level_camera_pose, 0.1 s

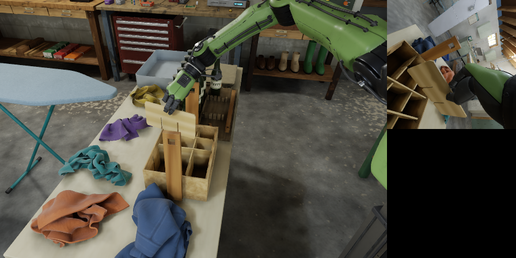R -78 509 765, -47 88 13, -38 -7 -92, 0, tips 15 39 124, 23 54 125, 7 53 125, -10 43 56. Base. Camera 773, 0 61 79, 100 -1 0
R480627441453588513462493408000t500500500i500500500m500500500r500500500 B500500500

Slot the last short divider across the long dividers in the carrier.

R484632430452587508475496403000t500513496i499494498m499494497
